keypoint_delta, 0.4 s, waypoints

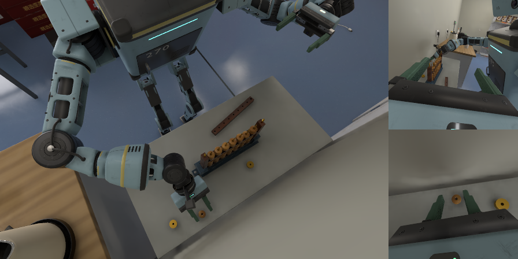R 19 738 6, 41 71 -57, -81 0 -58, 46. L 302 458 499, -78 7 -62, -62 4 78, 110. Base. Camera 1595, -1 92 39, 100 1 0

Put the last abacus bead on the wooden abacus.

R498519497502499498502499498 L500500500 B500500500
